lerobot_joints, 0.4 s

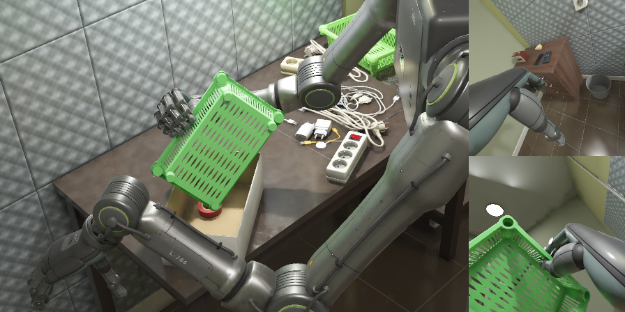R joints 24 17 56 139 -95 -55, 576 -189 327, -36 93 6, 57 17 80, 0, tips 18 48 148, 26 64 149, 5 62 148, -14 59 144, -33 62 130. L joints 33 13 97 9 -91 10, 729 266 285, 0 0 -100, -100 0 0, 114, tips 18 13 147, 25 -124 148, 5 -124 149, -15 -125 145, -33 -123 122. Torso joints 892. Camera 327 1128 1251, 10 -79 -61, -100 -6 -8
{"right_j1.pos": 24.0, "right_j2.pos": 17.1, "right_j3.pos": 55.7, "right_j4.pos": 139.2, "right_j5.pos": -94.6, "right_j6.pos": -54.9, "right_grip.pos": 0, "right_thumb_x.pos": 18.2, "right_thumb_y.pos": 48.4, "right_thumb_z.pos": 147.5, "right_index_x.pos": 25.8, "right_index_y.pos": 64.4, "right_index_z.pos": 149.0, "right_middle_x.pos": 5.3, "right_middle_y.pos": 62.3, "right_middle_z.pos": 148.2, "right_ring_x.pos": -14.2, "right_ring_y.pos": 59.3, "right_ring_z.pos": 144.4, "right_little_x.pos": -33.2, "right_little_y.pos": 62.4, "right_little_z.pos": 130.1, "left_j1.pos": 32.7, "left_j2.pos": 13.1, "left_j3.pos": 97.2, "left_j4.pos": 9.5, "left_j5.pos": -91.5, "left_j6.pos": 10.4, "left_grip.pos": 100, "left_thumb_x.pos": 17.9, "left_thumb_y.pos": 12.6, "left_thumb_z.pos": 147.0, "left_index_x.pos": 25.1, "left_index_y.pos": -124.1, "left_index_z.pos": 148.4, "left_middle_x.pos": 4.8, "left_middle_y.pos": -124.5, "left_middle_z.pos": 149.1, "left_ring_x.pos": -14.9, "left_ring_y.pos": -125.3, "left_ring_z.pos": 144.6, "left_little_x.pos": -33.4, "left_little_y.pos": -122.9, "left_little_z.pos": 122.4, "t1.pos": 892.0}

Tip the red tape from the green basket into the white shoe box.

{"right_j1.pos": 24.3, "right_j2.pos": 17.1, "right_j3.pos": 53.9, "right_j4.pos": 140.5, "right_j5.pos": -95.8, "right_j6.pos": -55.2, "right_grip.pos": 0, "right_thumb_x.pos": 17.3, "right_thumb_y.pos": 76.2, "right_thumb_z.pos": 134.6, "right_index_x.pos": 23.8, "right_index_y.pos": 46.6, "right_index_z.pos": 141.0, "right_middle_x.pos": 5.4, "right_middle_y.pos": 58.7, "right_middle_z.pos": 146.6, "right_ring_x.pos": -13.9, "right_ring_y.pos": 57.7, "right_ring_z.pos": 143.7, "right_little_x.pos": -32.0, "right_little_y.pos": 60.0, "right_little_z.pos": 129.3, "left_j1.pos": 32.7, "left_j2.pos": 13.1, "left_j3.pos": 97.2, "left_j4.pos": 9.5, "left_j5.pos": -91.5, "left_j6.pos": 10.4, "left_grip.pos": 100, "left_thumb_x.pos": 17.9, "left_thumb_y.pos": 12.6, "left_thumb_z.pos": 147.0, "left_index_x.pos": 25.1, "left_index_y.pos": -124.1, "left_index_z.pos": 148.4, "left_middle_x.pos": 4.8, "left_middle_y.pos": -124.5, "left_middle_z.pos": 149.1, "left_ring_x.pos": -14.9, "left_ring_y.pos": -125.3, "left_ring_z.pos": 144.6, "left_little_x.pos": -33.4, "left_little_y.pos": -122.9, "left_little_z.pos": 122.4, "t1.pos": 892.1}
